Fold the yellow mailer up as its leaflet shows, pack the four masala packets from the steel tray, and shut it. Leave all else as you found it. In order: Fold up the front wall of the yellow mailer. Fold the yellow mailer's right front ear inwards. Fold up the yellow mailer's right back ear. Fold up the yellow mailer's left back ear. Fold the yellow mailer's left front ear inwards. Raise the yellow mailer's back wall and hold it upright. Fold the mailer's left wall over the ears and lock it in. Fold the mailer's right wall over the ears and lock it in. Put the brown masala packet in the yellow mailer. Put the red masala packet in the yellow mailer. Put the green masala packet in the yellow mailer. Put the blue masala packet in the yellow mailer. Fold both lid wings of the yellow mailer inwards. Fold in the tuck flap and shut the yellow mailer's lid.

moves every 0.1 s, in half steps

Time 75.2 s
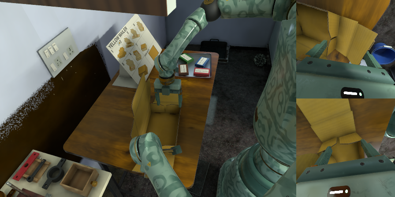C544 R505666407501599486596495474091e554582459 L487666343500593536482535408110e524608262

L509480556
L509490561
L509506556501500503500e493522539
L507518551502498505500
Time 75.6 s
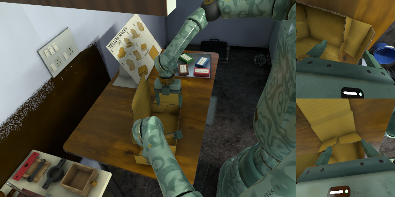C544 R505666407501599485596495474091e554582459 L489663354499594534482533407110e520610270

L506526544502500501500
L506530537502502496500
L505532530500502496500
L502528522499500497500
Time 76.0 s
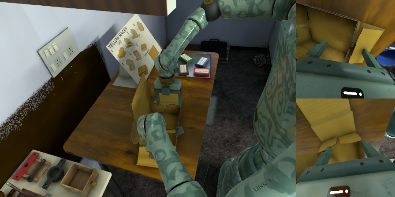C544 R505666407501599485596495474091e554582459 L490669362499594534482534408110e520614277

L498514504493500501500
L495504484482500504500
L491506461475500505500
L487520446473498504500
